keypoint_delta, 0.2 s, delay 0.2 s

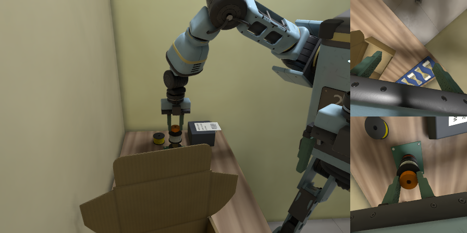R 3 459 801, 0 100 0, 99 0 10, 35. L 271 266 281, 1 100 -1, 59 -1 -81, 110. Camera 602, 0 45 89, 100 -1 0

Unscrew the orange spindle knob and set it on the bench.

R501479495534499504465499496 L500500500
